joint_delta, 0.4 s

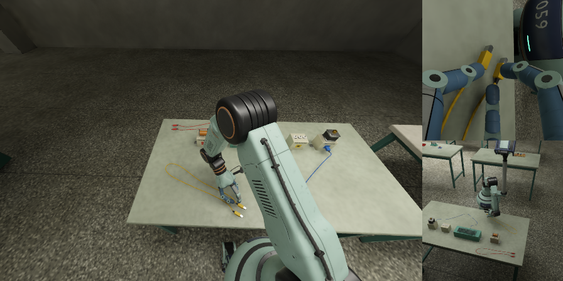R joints -28 49 109 -11 68 -121, 246 98 50, -60 -48 -64, -79 47 39, 23, tips 0 -20 147, 16 9 147, -17 10 146. Torso joints 309. Base. Camera 45 211 735, 62 1 -78, 1 -100 0

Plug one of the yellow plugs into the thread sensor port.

R502503508496490501501t500500500i500500500m500500500 B500500500
